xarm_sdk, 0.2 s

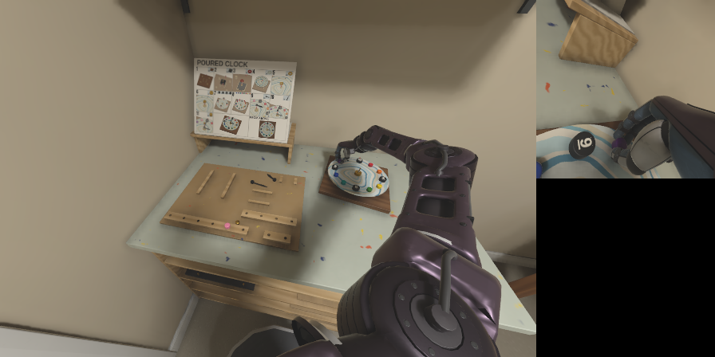R 452 -642 62, 7 -3 -100, 96 -27 7, 9, tips 13 27 103, 21 47 105, 5 49 105, -8 36 47, -18 35 43. Base. Head -34 44. Camera 118 -49 532, 60 -40 -69, -56 -83 0
arm.set_servo_cartesian([452.4, -642.4, 62.4, 175.8, 0.4, 74.0])
arm.set_gripper_position(94)
arm.move_thumb(12.7, 26.8, 103.5)
arm.move_index(20.8, 47.3, 105.5)
arm.move_middle(5.1, 49.3, 105.0)
arm.move_ring(-8.2, 35.8, 47.1)
arm.move_little(-18.1, 34.8, 42.7)
base.move(0.0, 0.0, 0.0)
head.move(-33.9, 43.6)

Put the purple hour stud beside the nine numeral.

arm.set_servo_cartesian([451.7, -642.6, 54.4, 175.9, 0.5, 74.0])
arm.set_gripper_position(0)
arm.move_thumb(15.7, 49.3, 94.0)
arm.move_index(17.7, 36.8, 101.0)
arm.move_middle(4.1, 37.3, 99.0)
arm.move_ring(-8.5, 35.2, 46.8)
arm.move_little(-17.5, 34.1, 43.3)
base.move(0.0, -0.1, 0.0)
